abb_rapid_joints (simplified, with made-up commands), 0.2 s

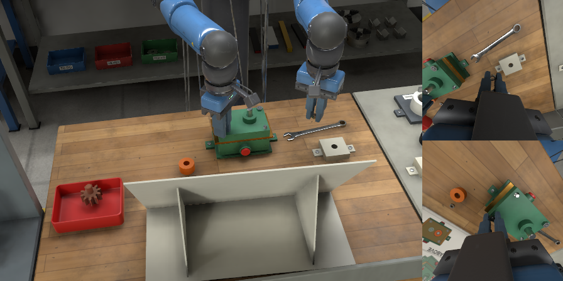R joints -21 23 78 0 -101 143, 543 -34 87, 0 0 -100, -85 53 0, 13. L joints -4 16 93 0 -109 153, 525 187 107, 0 0 -100, 52 86 0, 12. Torso joints 818. Base. Camera 1353 -45 839, -72 -1 -70, 2 100 -4
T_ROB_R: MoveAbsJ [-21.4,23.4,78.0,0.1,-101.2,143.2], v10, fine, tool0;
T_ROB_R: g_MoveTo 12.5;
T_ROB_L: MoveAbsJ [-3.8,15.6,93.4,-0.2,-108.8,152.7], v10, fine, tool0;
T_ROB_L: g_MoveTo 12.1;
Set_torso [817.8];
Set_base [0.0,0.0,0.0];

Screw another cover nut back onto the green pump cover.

T_ROB_R: MoveAbsJ [-21.3,23.4,78.0,0.1,-101.2,143.5], v10, fine, tool0;
T_ROB_R: g_MoveTo 22.5;
T_ROB_L: MoveAbsJ [-3.9,15.6,93.4,-0.2,-108.9,152.8], v10, fine, tool0;
T_ROB_L: g_MoveTo 0.3;
Set_base [-0.1,-0.1,0.0];
